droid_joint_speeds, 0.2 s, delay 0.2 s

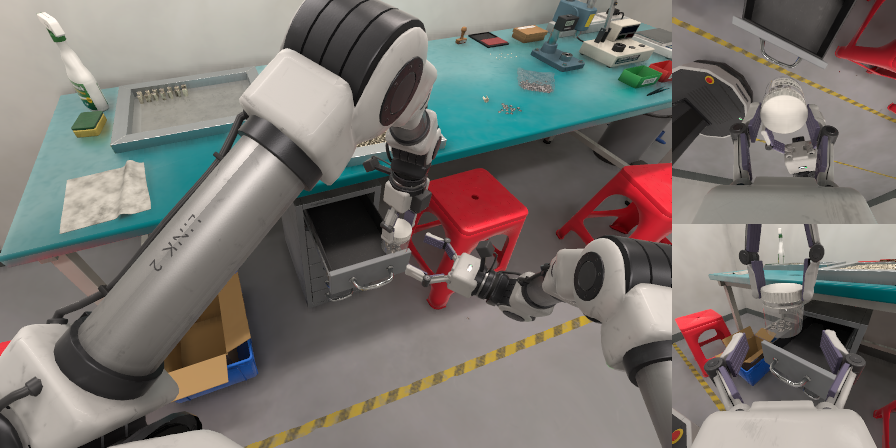R joints 93 -11 71 -73 84 21, 613 67 731, 12 99 0, 99 -12 0, 90. L joints 125 -17 82 15 -43 69, 619 119 781, 0 0 -100, 91 -41 0, 56. Torso joints 516. Camera 128 34 1327, 60 29 -74, 43 -90 0

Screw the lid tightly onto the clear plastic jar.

[-0.03, -0.14, -0.12, 0.12, -0.08, 0.07, 0.13, 0.00, 0.00, 0.00, 0.00, 0.00, 0.00, 0.52, 0.000]
